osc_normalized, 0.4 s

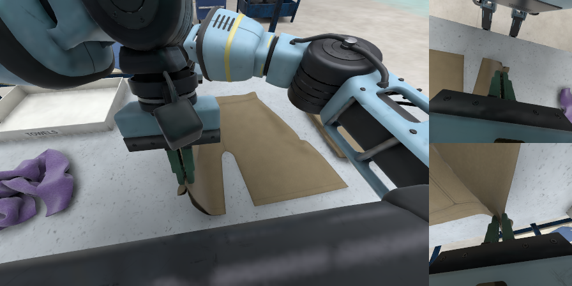R 688 28 85, 44 7 -90, -2 100 6, 8. L 305 24 187, -35 1 -94, 1 100 1, 4. Base. Head -8 55. Camera 207 -10 411, 57 -8 -82, -14 -99 0

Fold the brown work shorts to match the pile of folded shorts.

[0.003, -0.014, 0.009, 0.035, 0.011, 0.000, 0.85, 0.041, -0.106, 0.193, 0.000, 0.000, 0.000, 1.00, 0.000, 0.000, 0.000, 0.000, 0.000]
